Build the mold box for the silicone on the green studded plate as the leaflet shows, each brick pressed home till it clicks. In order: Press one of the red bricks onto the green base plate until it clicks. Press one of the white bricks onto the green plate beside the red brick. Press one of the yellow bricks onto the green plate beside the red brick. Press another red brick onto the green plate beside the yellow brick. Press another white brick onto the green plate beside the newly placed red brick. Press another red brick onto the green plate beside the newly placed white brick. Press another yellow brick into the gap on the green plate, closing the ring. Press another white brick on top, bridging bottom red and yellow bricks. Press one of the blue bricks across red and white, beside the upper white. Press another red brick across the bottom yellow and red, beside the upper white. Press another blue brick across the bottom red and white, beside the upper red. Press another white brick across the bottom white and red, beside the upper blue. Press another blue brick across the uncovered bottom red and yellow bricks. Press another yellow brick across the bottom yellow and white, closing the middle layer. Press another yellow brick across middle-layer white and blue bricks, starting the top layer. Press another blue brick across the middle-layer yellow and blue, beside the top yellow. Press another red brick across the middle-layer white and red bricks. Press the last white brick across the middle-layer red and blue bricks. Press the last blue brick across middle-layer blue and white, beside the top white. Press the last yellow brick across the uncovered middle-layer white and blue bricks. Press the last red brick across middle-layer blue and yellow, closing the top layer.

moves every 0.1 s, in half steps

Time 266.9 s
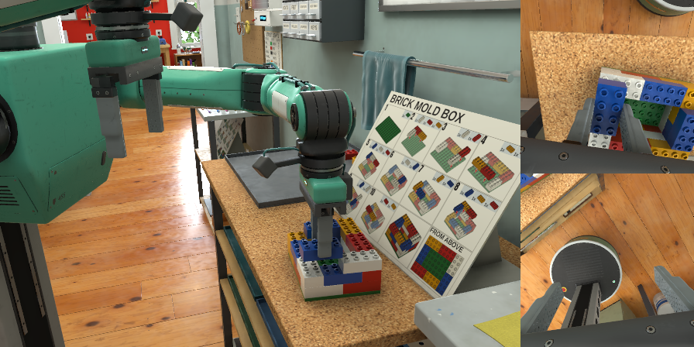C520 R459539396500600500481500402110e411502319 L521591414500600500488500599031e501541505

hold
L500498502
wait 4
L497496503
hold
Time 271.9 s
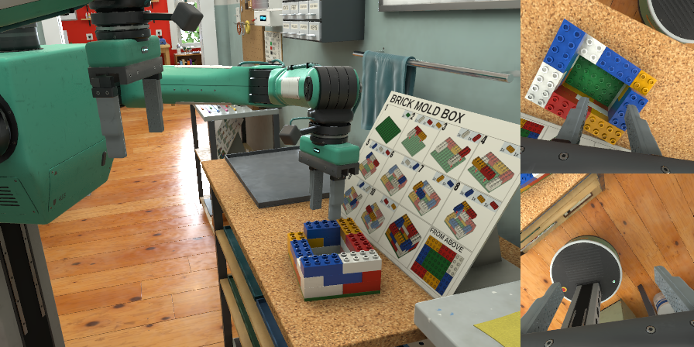C520 R459539396500600500481500402110e411503319 L526585439494600495449501586045e505543531

L490498588496460507500
L487500585494460507500
L485500585494462507500
L483498584494462507500
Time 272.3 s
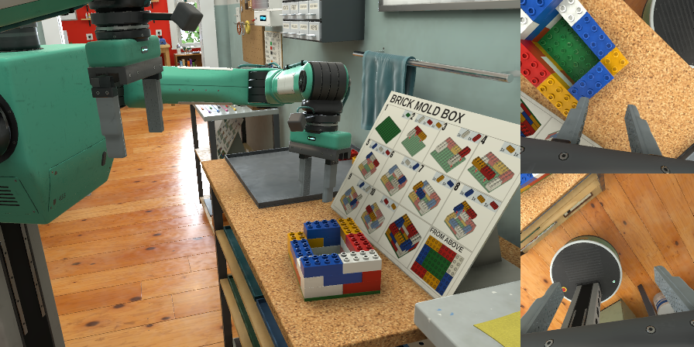C520 R459539396500600500481500402110e411503319 L524585457492599488427502568045e502547551

L481498586494462507500e475506593
L481498586493462504500
L481498584493462504500
L481498584493462504500
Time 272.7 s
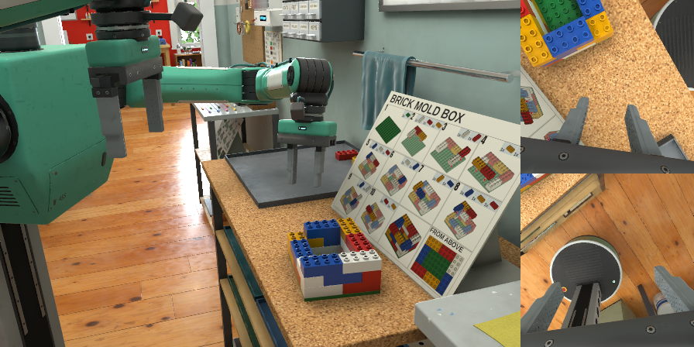C520 R459539396500600500481500402110e411503319 L520585474493598481411502545045e496549572

L481498584493462504500
L481498584493462502500
L483498584493462502500
L485498585491462502500
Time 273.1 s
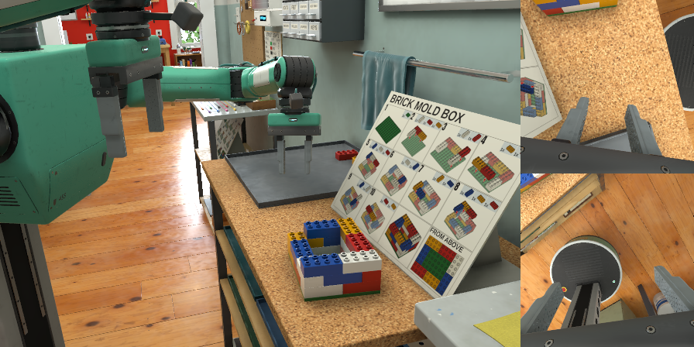C520 R459539396500600500481500402110e411503319 L517585490497597475402502521045e484550591

L487498585492462500500
L489498584492462500500e424484580
L493498585492460500500e422480573
L497498586492460498500
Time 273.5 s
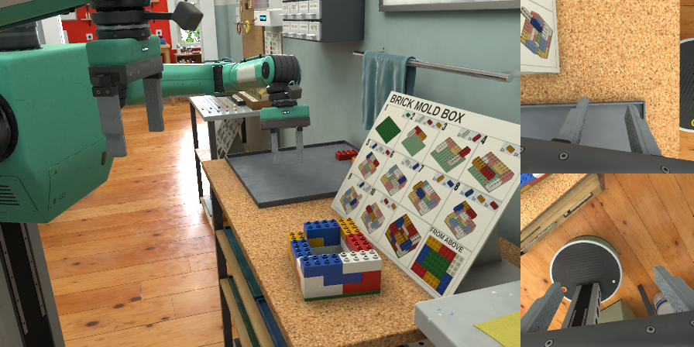C520 R459539396500600500481500402110e411503319 L515585510506595468401502489045e468547608

L503498587492462498500
L509496587492462498500
L516498584492462498500
L522498584495462497500
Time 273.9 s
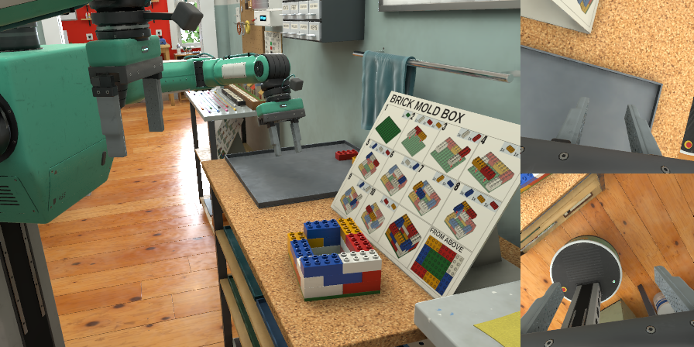C520 R459539396500600500481500402110e411503319 L517585528517592466408502462045e451544620

L531498582495462497500
L538498580493460494500
L547498576493460494500
L554498571495462495500
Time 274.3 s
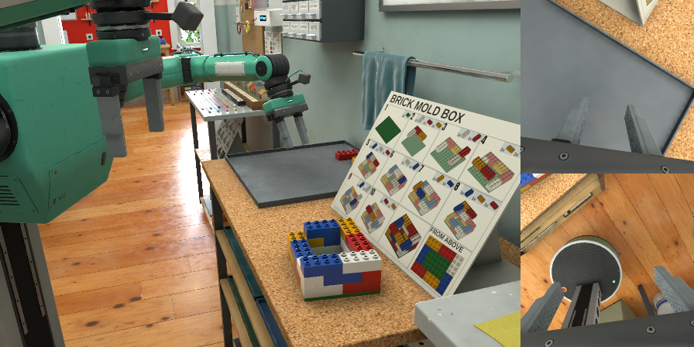C520 R459539396500600500481500402110e411503319 L525585545529590468422503437045e439541625

L560498566496462493500
L565498562496462493500
L570500557496460493500
L576504552496460493500
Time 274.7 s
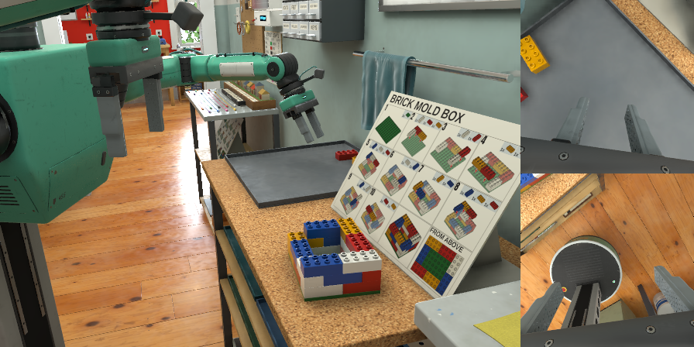C520 R459539396500600500481500402110e411503319 L539585559541587474443503418045e439541625

L577512546498462491500
L578518542498462491500
L576526535498460491500e542512482
L572530532500460490500e545512478
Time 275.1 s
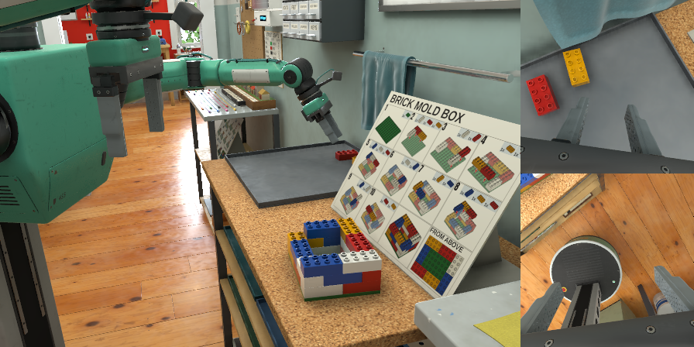C520 R459539396500600500481500402110e411503319 L553588568550585484465503406045e446544622

L566528527500462490500e543518478
L556528522500462490500e539526477
L543526517500464490500e534526478
L532524512502466492500e532520479
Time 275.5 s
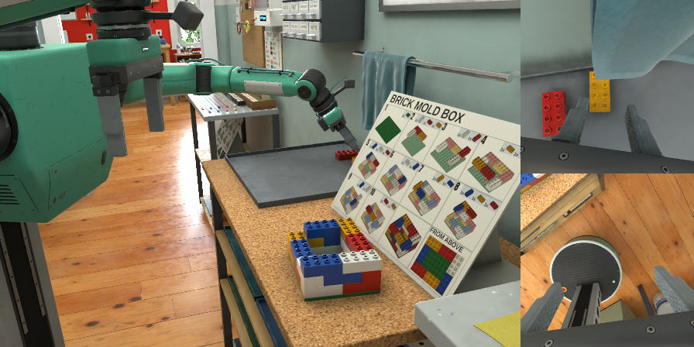C520 R459539396500600500481500402110e411502319 L568595574559581500496504400045e453548618

L523518508501474494500e525516483
L513510505501482496500e517512488
L503504503e510502494
L500500500500498498500e505502497
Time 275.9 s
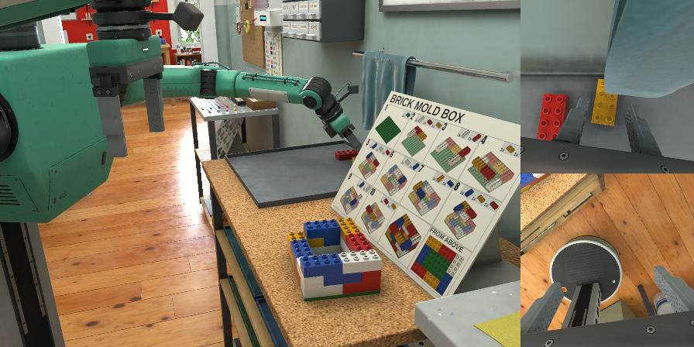C520 R459539396500600500481500402110e411503319 L571599575560579509510504401045e457550616

hold
hold
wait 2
L497498497
L497498495
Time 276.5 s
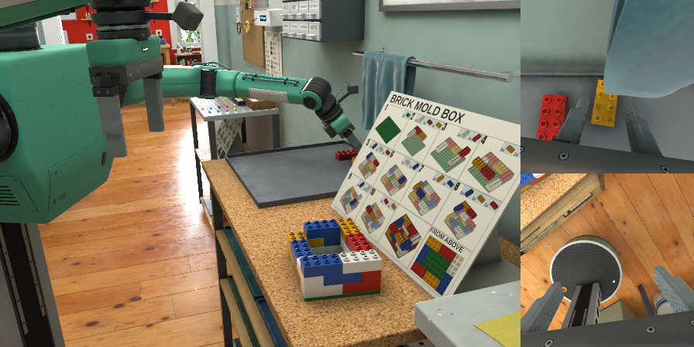C520 R459539396500600500481500402110e411503319 L571599575561579509510504401045e457550616

hold
hold
hold
L498506501498500510500
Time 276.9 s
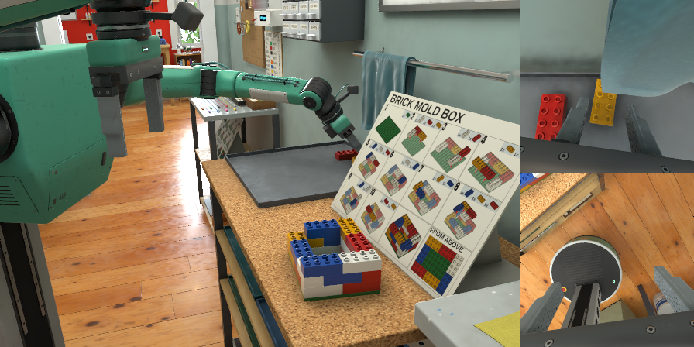C520 R459539396500600500481500402110e411503319 L571599575560579509510504401045e457550616

L497516505495498521500
L497520503493498527500
L498518501493500527500
L498516500495500521500
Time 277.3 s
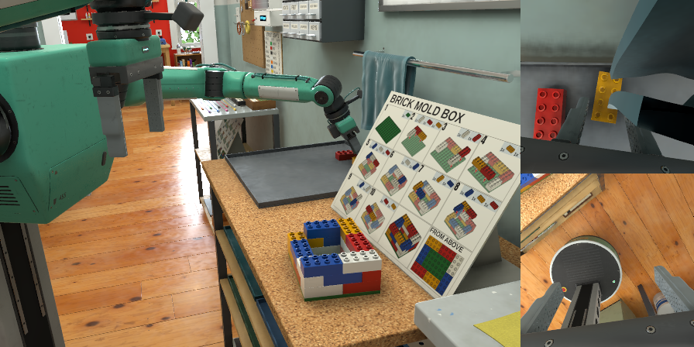C520 R459539396500600500481500402110e411503319 L571603576546589505510501400045e461551613

L498516501497500514500
L496518499
L498514500
L498508500
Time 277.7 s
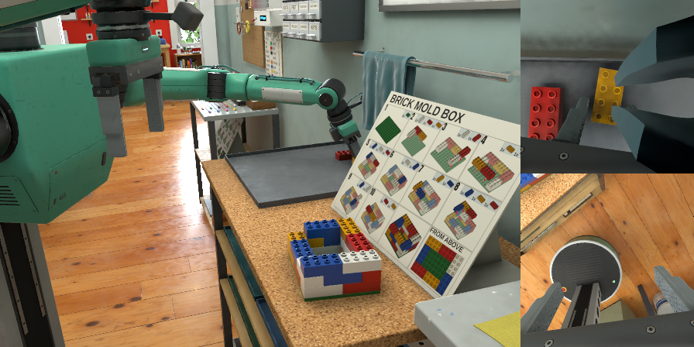C520 R459539396500600500481500402110e411503319 L571607576541591504510500400045e463553611

hold
hold
hold
L498496500500500500460
L498496500500500500460
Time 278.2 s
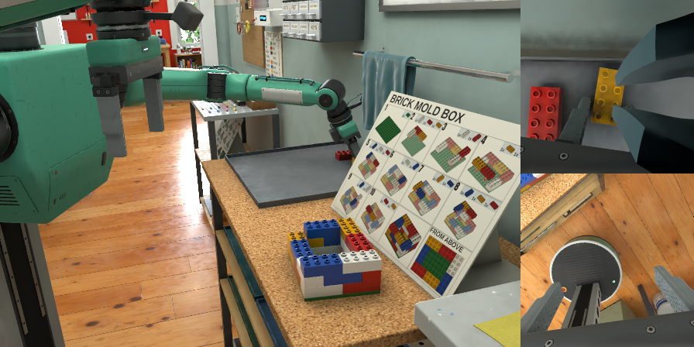C520 R459539396500600500481500402110e411503319 L571607576541591504510500400031e463553611

L498498500500500500469
L498498500
L498496500
L498480500501500494500
L498460500504500484500
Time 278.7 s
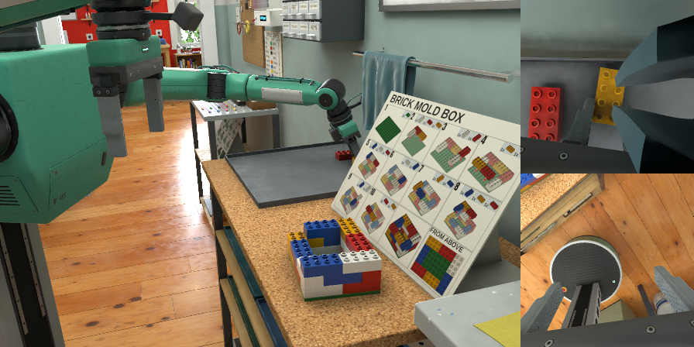C520 R459539396500600500481500402110e411503319 L571606576542591504510500400031e463552611

L493446496506500475500
L486444490508504469500
L470452478506510475500
L455462466503516486500
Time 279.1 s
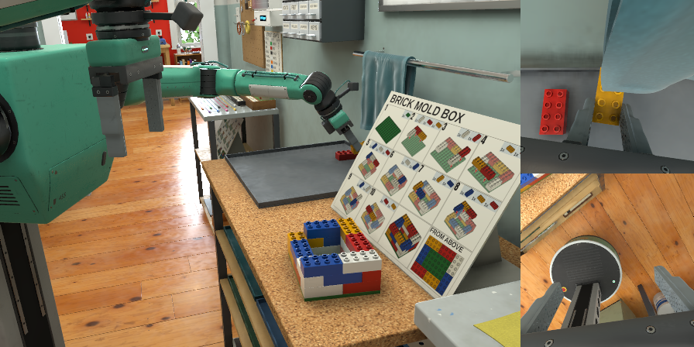C520 R459539396500600500481500402110e411503319 L568596574558581507507504400031e456550617

L438474450499522496500
L427480437498528501500
L422486423499530506500e478484513
L422488415500530506500e490486506
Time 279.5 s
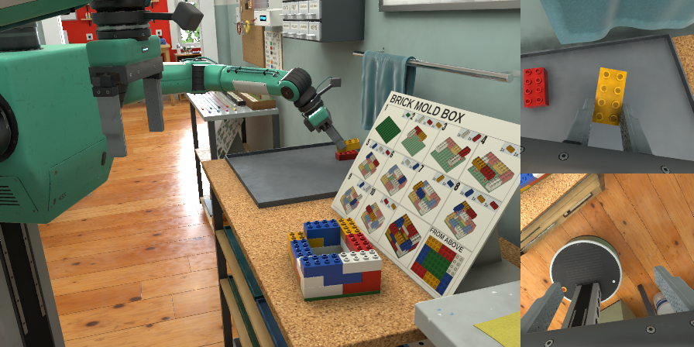C520 R459539396500600500481500402110e411503319 L554591561559581496489504401031e449546621

L427490405500528506500
L432492401500528506500
L439490396499530506500
L446488394499530506500
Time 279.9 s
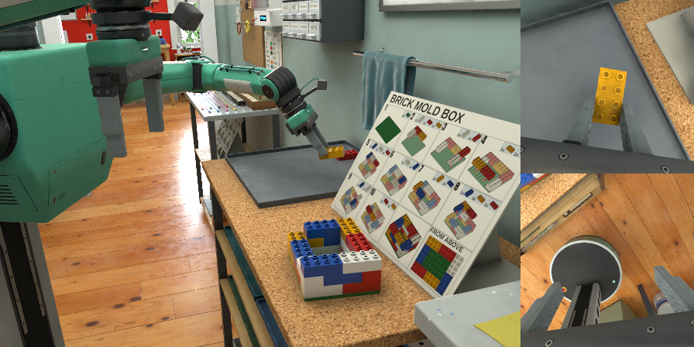C520 R459539396500600500481500402110e411503319 L542590543555583487471504404031e450546620

L455488390501530504500
L462488387501530504500e561514462
L466488387501528504500e570512451
L471486386501528504500
